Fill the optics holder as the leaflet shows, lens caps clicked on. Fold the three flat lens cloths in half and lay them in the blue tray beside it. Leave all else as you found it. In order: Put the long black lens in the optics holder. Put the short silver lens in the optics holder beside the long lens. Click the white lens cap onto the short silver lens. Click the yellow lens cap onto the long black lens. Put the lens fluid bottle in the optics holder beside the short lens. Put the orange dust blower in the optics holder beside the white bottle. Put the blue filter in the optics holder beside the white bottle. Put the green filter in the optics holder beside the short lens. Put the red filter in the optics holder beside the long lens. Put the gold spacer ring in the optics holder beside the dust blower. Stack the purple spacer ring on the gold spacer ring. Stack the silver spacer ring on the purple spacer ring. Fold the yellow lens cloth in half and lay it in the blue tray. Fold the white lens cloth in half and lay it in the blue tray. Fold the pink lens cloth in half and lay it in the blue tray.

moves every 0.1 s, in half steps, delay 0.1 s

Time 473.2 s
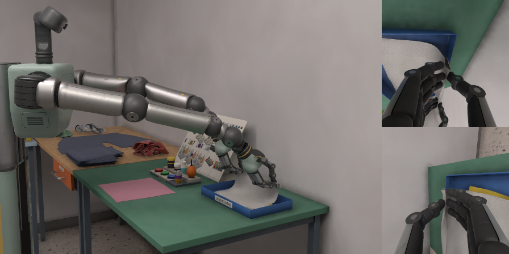C510 R573620637566574514438563453000t500491644i523511646m500508646r477511647e448550622 L547621677554584493574458553000t500511645i523488647m500493644r477489647e442540714

hold
R489496498
hold
hold
hold
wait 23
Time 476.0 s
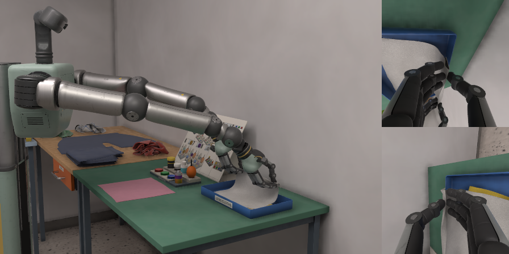C510 R573621636566574514438563453000t500491644i523511646m500508646r477511647e448549622 L547621677554584493574458553000t500511645i523488647m500493644r477489647e441540714

hold
hold
hold
hold
hold
hold
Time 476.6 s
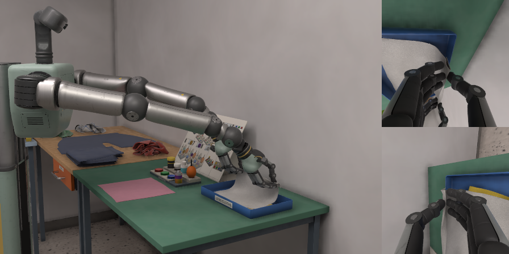C510 R573621636566574514438563453000t500491644i523511646m500508646r477511647e448549622 L547621677554584493574458553000t500511645i523488647m500493644r477489647e441540714

hold
hold
hold
hold
hold
